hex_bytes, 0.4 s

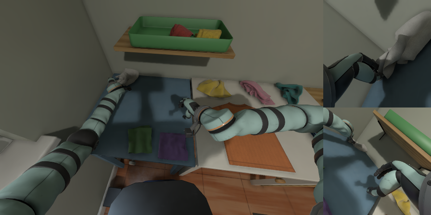R 98 395 268, -17 95 28, -25 -31 92, 35, tips 13 15 104, 18 63 105, 3 64 105. L -325 516 559, -31 86 40, 46 50 -73, 0, tips 14 -35 103, 19 -47 105, 4 -46 104. Base. Head -3 41. Camera 1277, 1 81 59, 100 -1 0

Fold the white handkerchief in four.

80080080080080080090180080080080080080080080080080F84170C7B7819813FF5800800800800800800800800800800800800800800
